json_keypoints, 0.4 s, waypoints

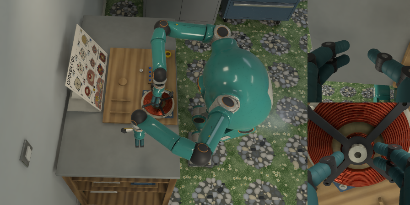R 395 81 66, -1 1 -100, 32 95 1, 42, tips 0 -30 146, 12 29 147, -12 29 147. L 471 369 145, -1 0 -100, 12 -99 0, 26, tips 0 22 145, 12 -21 146, -12 -21 146. Base. Camera 410 985 1552, 0 -51 -86, -100 -8 4
{"right": {"points": [397.3, 79.4, 186.2, 385.6, 51.4, 66.0, 405.4, 110.3, 66.4], "thumb": [0.0, -30.3, 145.7], "index": [11.5, 28.6, 146.7], "middle": [-11.5, 29.1, 146.6]}, "left": {"points": [472.1, 369.1, 264.9, 474.1, 346.2, 144.9, 468.6, 391.3, 144.8], "thumb": [0.0, 21.7, 145.3], "index": [11.5, -21.0, 146.5], "middle": [-11.5, -20.8, 146.3]}, "base": [0.0, 0.0, 0.000]}

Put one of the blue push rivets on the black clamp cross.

{"right": {"points": [397.7, 80.2, 198.2, 385.7, 51.3, 78.2, 405.3, 110.4, 78.2], "thumb": [0.0, -30.2, 145.8], "index": [11.5, 28.6, 146.4], "middle": [-11.5, 29.8, 146.8]}, "left": {"points": [471.5, 369.7, 265.1, 473.4, 346.8, 145.2, 467.9, 391.8, 145.0], "thumb": [0.0, 21.8, 145.3], "index": [11.5, -20.7, 146.4], "middle": [-11.5, -20.8, 146.2]}, "base": [0.0, 0.3, 0.000]}
